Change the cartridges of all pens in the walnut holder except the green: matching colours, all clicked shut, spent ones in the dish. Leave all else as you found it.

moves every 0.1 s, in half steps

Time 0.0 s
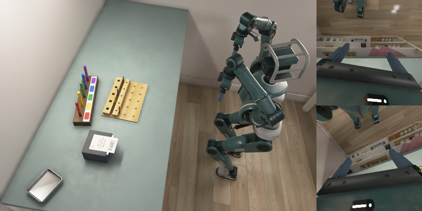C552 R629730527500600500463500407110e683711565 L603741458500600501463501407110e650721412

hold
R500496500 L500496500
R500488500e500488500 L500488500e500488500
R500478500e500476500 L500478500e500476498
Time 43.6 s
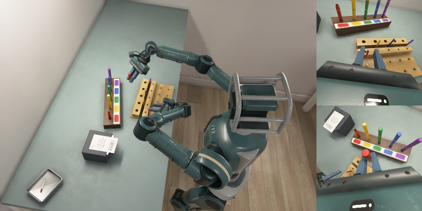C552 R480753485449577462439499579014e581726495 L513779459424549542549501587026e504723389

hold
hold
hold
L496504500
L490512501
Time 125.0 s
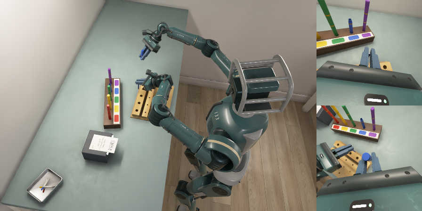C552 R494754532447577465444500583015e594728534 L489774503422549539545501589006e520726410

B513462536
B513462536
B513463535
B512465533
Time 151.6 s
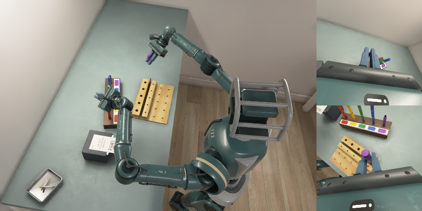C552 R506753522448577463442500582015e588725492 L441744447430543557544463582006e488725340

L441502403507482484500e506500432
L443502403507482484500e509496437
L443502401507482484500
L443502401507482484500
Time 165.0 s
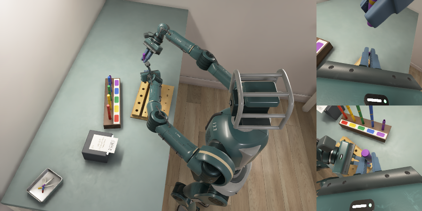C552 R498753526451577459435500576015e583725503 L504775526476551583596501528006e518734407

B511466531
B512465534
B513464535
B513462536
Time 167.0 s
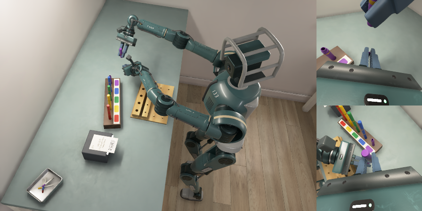C552 R465753533469577444412500548015e552725542 L470775536448551568580501560006e526734429

hold
hold
hold
hold
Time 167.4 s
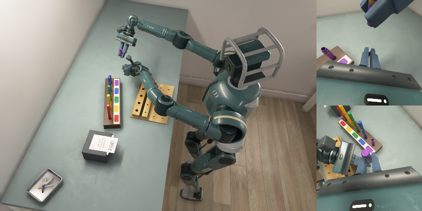C552 R465753533469577444412500548015e552725542 L470775536448551568580501560006e526734429

L492488492500496500500
L481474483500490500500
L466452470500482500500
L454438458500476500500
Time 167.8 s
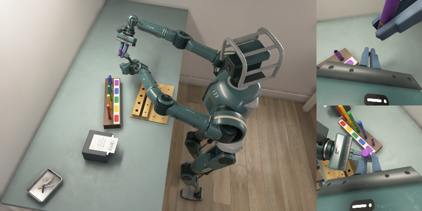C552 R465753533469577444412500548015e552725542 L464768531441551563574501568006e526731428

L443438451500470500500
L439448445500466500500
L439468447500466500500
L443486449500470500500
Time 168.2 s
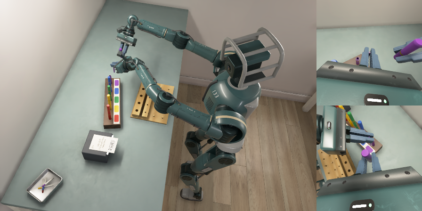C552 R465753533469577444412500548015e552725542 L452758520428551548556501583006e526726427

L460498462500478502500
L475500477500486502500
L489500491500492500500
hold
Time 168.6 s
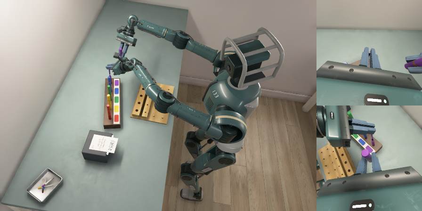C552 R465753533469577444412500548015e552725542 L447758516424550541548501588006e526726428

L500500500
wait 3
L500504502
L500506502
L500514502
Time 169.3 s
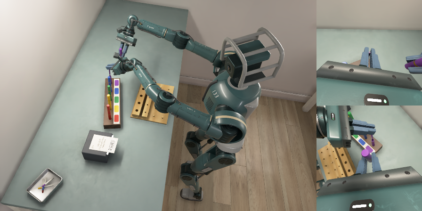C552 R465753533469577444412500548015e552725542 L447759516424550541548501588006e526726428

L500520500
L500520500
L500512498
L500506498
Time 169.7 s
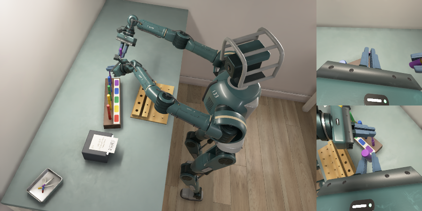C552 R465753533469577444412500548015e552725542 L447762516424550541548501588006e526728428

hold
hold
hold
L500506500
L500512500
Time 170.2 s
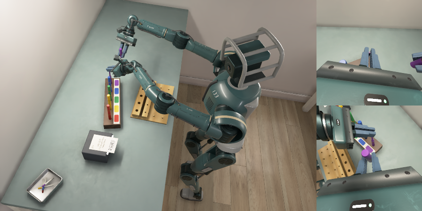C552 R465753533469577444412500548015e552725542 L447763516424550541548501588006e526729428

L500524502
L500534502
L500540500
L500538498e500514502
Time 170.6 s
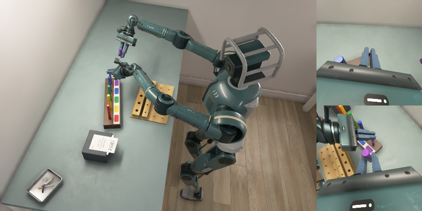C552 R465753533469577444412500548015e552725542 L447769516424550541548501588006e526732429

L500530500e502508504
L500518500
L500508500
hold
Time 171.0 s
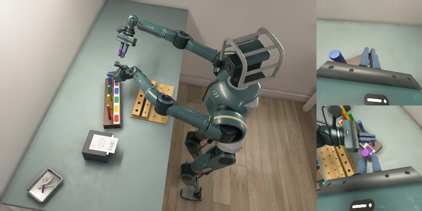C552 R465753533469577444412500548015e552725542 L447774516424550541548501588006e526733429

hold
L500500500500500500524
hold
hold
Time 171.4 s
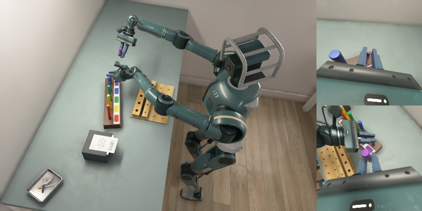C552 R465753533469577444412500548015e552725542 L447774516424550541548501588020e526733429

hold
hold
R500500498
R498500496500502500500 L502500500
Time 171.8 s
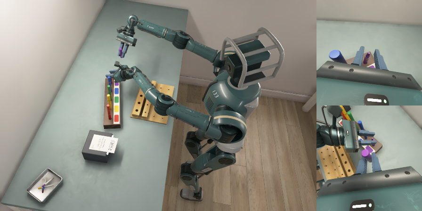C552 R465753533469577444412500548015e552725542 L447774516424550541548501588030e526733429

R495508488498510502500 L512502493502500502500
R493514478496518502500 L525504487502500504500
R490524468494524504500 L537510480505500510500
R486534457494528504500 L545520476509500518500
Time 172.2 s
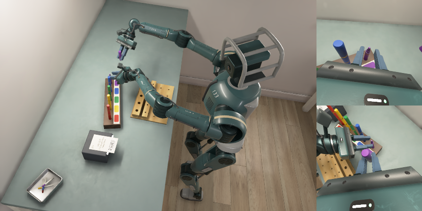C552 R463756529461575447418499558015e557730552 L452775514422547542548501588030e524732423

R486540455494530504500 L537528478511500521500
R486538459492530504500 L523528489513500521500
R490528468494522504500 L512520497511500517500
R495520480496514504500 L504512500507500512500
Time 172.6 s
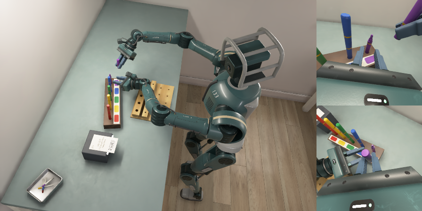C552 R460764520449572453431499573015e561736558 L458780511417531545548500588030e522738417

R497508490
R500504496498502500500
hold
hold
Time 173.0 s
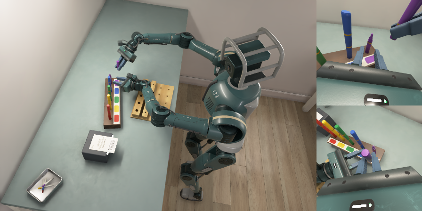C552 R460765519447571453434500575015e562737559 L457781511416529546548500588030e522739417

hold
R494500498
R486504495502500500500
R473508487
R465510484
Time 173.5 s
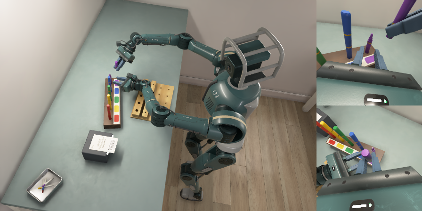C552 R457766518447571454434499575015e559737555 L458781511416529546548500588030e522739417

R459512480
R459512480
R465510484
R473508489
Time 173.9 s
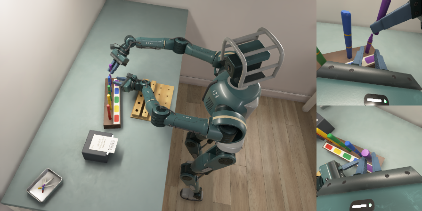C552 R449768514447571454434500575015e552737544 L457781511416529546548500588030e522739417

R486510495
R496516498
R500524500
R500528500 L500502500
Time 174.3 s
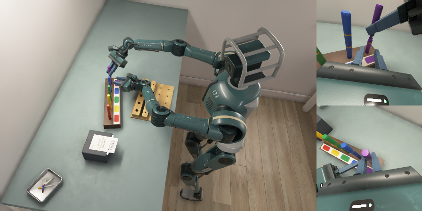C552 R447772513447571454434499575015e551738541 L458781511416529546548500588030e522739417

R500522500
R500514500
hold
hold
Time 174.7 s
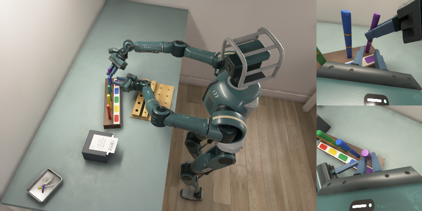C552 R447775513447571454434499575015e551740541 L458781511416529546548500588030e522739417

hold
R500506500
R500514500
R500520500
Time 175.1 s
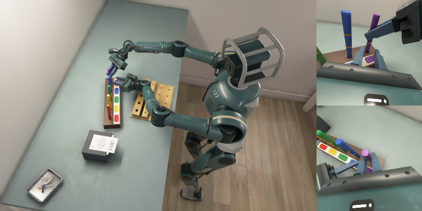C552 R447775513446571454434499575015e551740541 L458781511416529546548500588030e522739417

R500524502
R500524502
hold
R498516500
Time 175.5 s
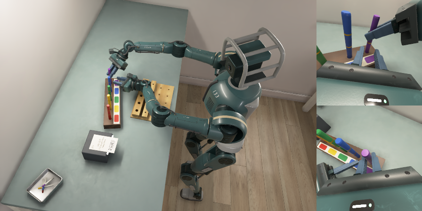C552 R447776513446570453434499575015e551741541 L458781511416529546548500588030e522739417

R498506500
R498496500
R498490500
R500488500
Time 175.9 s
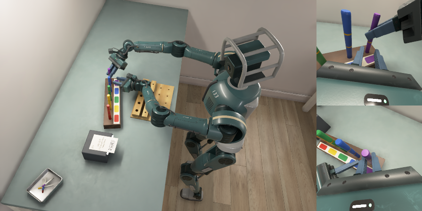C552 R447775513447571454434499575015e551740541 L457781511416529546548500588030e522739417

hold
hold
L500500500
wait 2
R500506500
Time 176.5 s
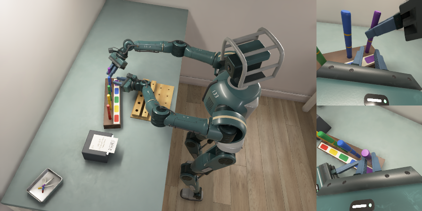C552 R447774513447571454434499575015e551739541 L458781511416529546548500588030e522739417

R500512500
R498510500
R498504500
hold
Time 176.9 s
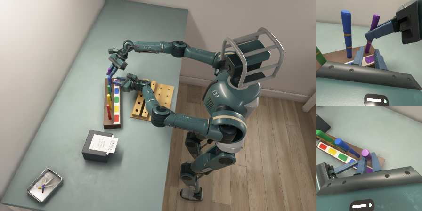C552 R447776513447571454434500575015e551740541 L458781511416529546548500588030e522739417

hold
hold
R500502500500500500515 L510500493
L525500487
R500500500 L547498473
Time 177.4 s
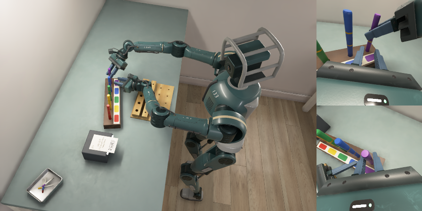C552 R447776513447571454434500575026e551740541 L460781509416529546548500588030e521739415

R500492500 L562496459
R500474500 L557492441500496498500
R500456498 L542492426500490496500
R500436498 L521496409498484494500
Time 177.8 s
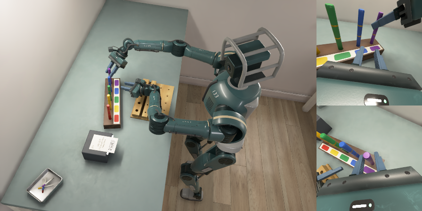C552 R447771513447571454434499575030e551738541 L471780497415530543545500589030e519736403

R500424500e498480496 L505500398498482492500e498480432
R502434500 L496500390497480490500
R504458498500502498500e504466500 L494502390497478490500
R517478489502504498500e516472531 L494504390498478492500
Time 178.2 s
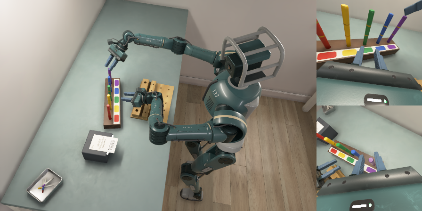C552 R447758513447571454434500575030e550732540 L472780475412536531532499595030e520733388

R537492482502508496500 L494502394498478492500
R560506469504512492500 L497502402496480492500
R576512460503516490500 L498502416498484492500e515486449
R584530454503516488500 L499502440498488494500
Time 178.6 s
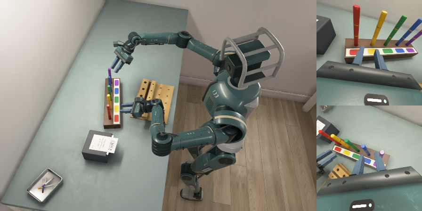C552 R458758507447575461441500581030e558729553 L470780454411542517519499598030e523731374

R582546454503516488500 L498500466
R578560458503516488500 L499502484500496498500
R574566460503516490500
R570568462503514490500 L500500500
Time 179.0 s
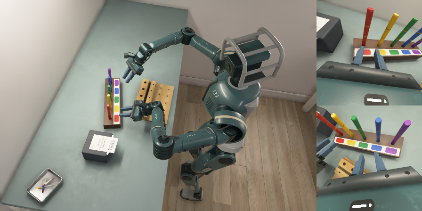C552 R475769498448580469451502587030e563729560 L470780450411543514515499599030e524730371

R562566467503512490500
R545554476504508492500
R527538485502506496500
R512518493
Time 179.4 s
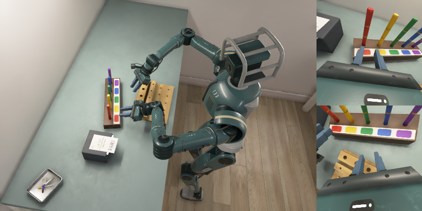C552 R485781492450583475458502591030e564731561 L470780450411543514515499599030e524730371

R504506498500500498500
hold
hold
B500500499
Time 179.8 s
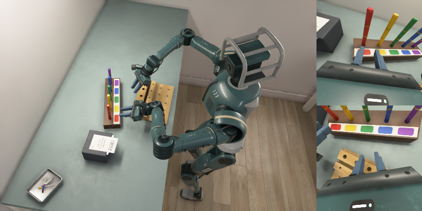C552 R485781492451583475458503591030e564732560 L470780450411543514515499599030e524730371

B500500491
B500499476
B499497458
B499496444
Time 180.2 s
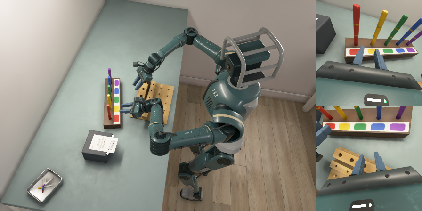C552 R488781501449583478464503593030e571732564 L471780460412543520522499598030e519730378

B499496437
B499497438
B499497446
B499498461
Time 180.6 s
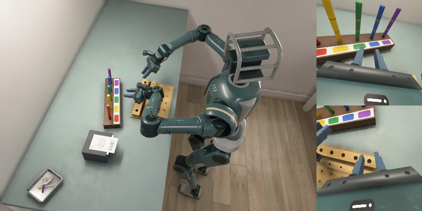C552 R500781525446583487481503598030e593732573 L476780488417543535539499592030e509730399

B499499479
hold
hold
hold
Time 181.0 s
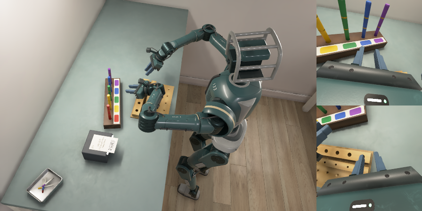C552 R503781530446583489484503599030e598732574 L477780493418543538542499591030e507730403

hold
R502500500500500500540 L500500500
R508500492500502498540 L491500490500498500500
R519502481500504496540 L481500481
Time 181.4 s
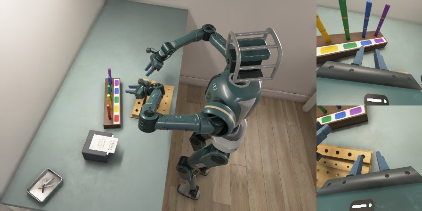C552 R504781529446584489485503599044e597732574 L477780493418543538541499591030e507730403

R536506464502510494536 L462500464498494498500
R551510449502514492500 L447502449498492496500
R561510439501516488500 L443502443498490496500
R567512434501516486500 L447502447498490496500
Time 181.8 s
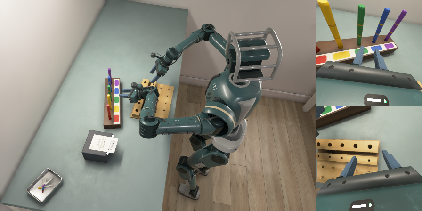C552 R514783519450587494494503600080e596730573 L467781483417545533537500593030e508730394

R569512434501518488500 L462500464498494498500
R571514434501518488500e469486474 L477500479498496500500
R571514432501518486500 L491500490
R569514432501518486500
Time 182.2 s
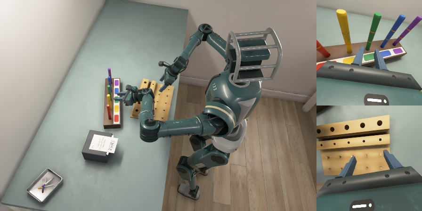C552 R528786505458591501507502600080e590728568 L461781478416546529533501594030e509729391

R565512436501516488500
R559510445501514490500
R542506460502512492500 L500500502
R527504475500508494500
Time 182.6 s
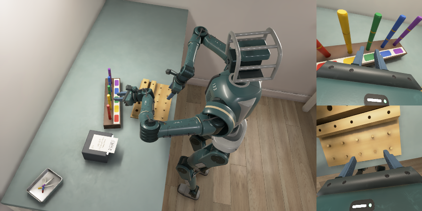C552 R540788493465593507518500598080e582727560 L461781478416546529533501594030e509729391

R513504487
hold
hold
hold
hold
